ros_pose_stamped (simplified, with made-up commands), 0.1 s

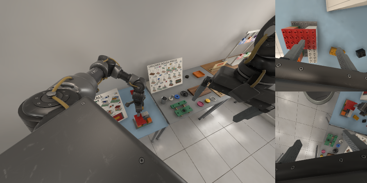R 383 -50 551, 0 0 -100, 0 100 0, 110. L 404 284 110, -3 2 -100, 67 74 0, 83. Base. Camera 110 48 806, 50 40 -77, 62 -78 0
right_pose: {position: {x: 0.3828, y: -0.0502, z: 0.5505}, orientation: {x: 0.000, y: -1.000, z: 0.000, w: 0.000}}
right_gripper: {position: 0.1100}
left_pose: {position: {x: 0.4040, y: 0.2845, z: 0.1103}, orientation: {x: -0.361, y: -0.933, z: -0.005, w: 0.017}}
left_gripper: {position: 0.0834}
base: {forward: 0.0000, left: 0.0000, turn_left: 0.000}

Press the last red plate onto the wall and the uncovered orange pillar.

right_pose: {position: {x: 0.3830, y: -0.0502, z: 0.5503}, orientation: {x: 0.000, y: -1.000, z: 0.000, w: 0.000}}
left_pose: {position: {x: 0.4275, y: 0.3080, z: 0.1061}, orientation: {x: -0.437, y: -0.899, z: -0.013, w: 0.027}}
left_gripper: {position: 0.1100}
base: {forward: 0.0001, left: 0.0002, turn_left: 0.000}
